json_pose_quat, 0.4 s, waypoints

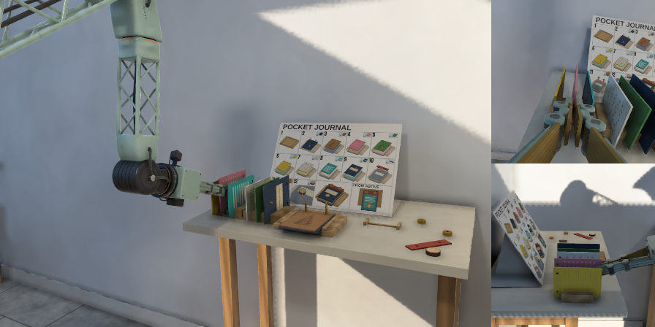R 901 -22 96, 94 -4 -33, -4 -100 0, 3. Base. Camera -139 -732 423, 85 50 -19, 50 -87 -4
{"arm": {"position": [0.901, -0.022, 0.096], "rotation": [0.014, 0.817, -0.017, 0.577], "gripper": 0.003}, "base": [0.000, 0.000, 0.000]}

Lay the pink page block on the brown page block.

{"arm": {"position": [0.899, -0.030, 0.192], "rotation": [0.014, 0.817, -0.017, 0.576], "gripper": 0.000}}
